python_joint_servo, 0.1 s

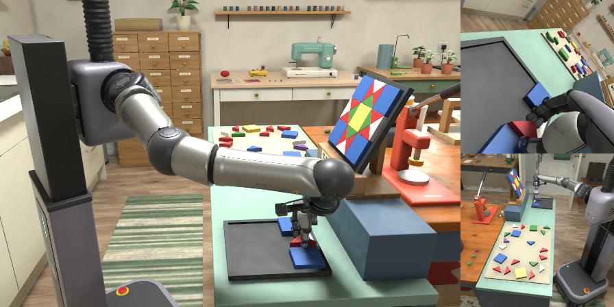R joints 122 108 65 56 -66 -101 -107, 229 -604 837, 0 0 -100, 51 86 0, 20, tips 13 22 105, 21 54 106, 6 56 105, -8 36 47. Torso joints 701. Base. Camera -266 -1042 1269, 55 76 -36, 81 -59 0
arm.servo_j([2.133, 1.882, 1.134, 0.970, -1.158, -1.756, -1.859])
arm.gripper.move(0.020)
arm.move_thumb(0.013, 0.022, 0.105)
arm.move_index(0.021, 0.054, 0.106)
arm.move_middle(0.006, 0.056, 0.105)
arm.move_ring(-0.008, 0.036, 0.047)
torso.move(0.701)
base.move(0.000, 0.000, 0.000)

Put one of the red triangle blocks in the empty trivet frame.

arm.servo_j([2.130, 1.882, 1.159, 0.976, -1.166, -1.773, -1.846])
arm.gripper.move(0.026)
arm.move_thumb(0.013, 0.019, 0.105)
arm.move_index(0.021, 0.058, 0.106)
arm.move_middle(0.006, 0.060, 0.105)
